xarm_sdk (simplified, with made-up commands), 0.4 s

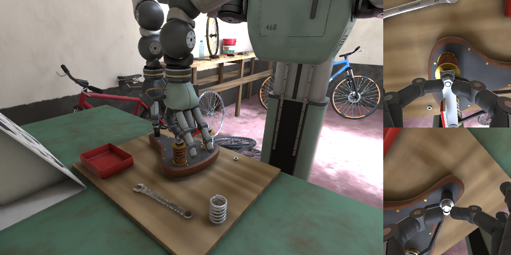R 455 -270 94, 1 0 -100, -70 -71 0, 7, tips 0 -14 129, 23 77 145, 0 11 131, -23 78 145. L 524 -101 120, -1 -1 -100, -25 -97 1, 8, tips 0 14 128, 23 -93 137, 0 -12 130, -23 -93 137. Base. Camera 891 248 368, -70 -59 -40, -65 76 0
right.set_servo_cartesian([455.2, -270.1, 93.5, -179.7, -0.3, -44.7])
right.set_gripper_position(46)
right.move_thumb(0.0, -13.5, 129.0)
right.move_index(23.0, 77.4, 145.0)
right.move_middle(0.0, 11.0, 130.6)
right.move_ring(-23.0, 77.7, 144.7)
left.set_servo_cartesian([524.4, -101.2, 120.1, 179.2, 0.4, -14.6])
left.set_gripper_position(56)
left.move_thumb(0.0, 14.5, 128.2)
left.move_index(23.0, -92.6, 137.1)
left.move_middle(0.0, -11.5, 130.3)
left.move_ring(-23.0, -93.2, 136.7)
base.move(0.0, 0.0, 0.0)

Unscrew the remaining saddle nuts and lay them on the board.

right.set_servo_cartesian([455.5, -270.2, 93.5, -179.7, -0.3, -44.7])
right.set_gripper_position(0)
right.move_thumb(0.0, -7.4, 125.3)
right.move_index(23.0, 77.1, 145.1)
right.move_middle(0.0, 1.4, 125.5)
right.move_ring(-23.0, 77.3, 144.8)
left.set_servo_cartesian([525.1, -102.4, 119.6, 179.7, 0.6, 32.9])
left.set_gripper_position(0)
left.move_thumb(0.0, 9.8, 126.2)
left.move_index(23.0, -84.0, 142.2)
left.move_middle(0.0, -2.2, 126.0)
left.move_ring(-23.0, -86.3, 141.0)
base.move(0.1, 0.1, 0.0)
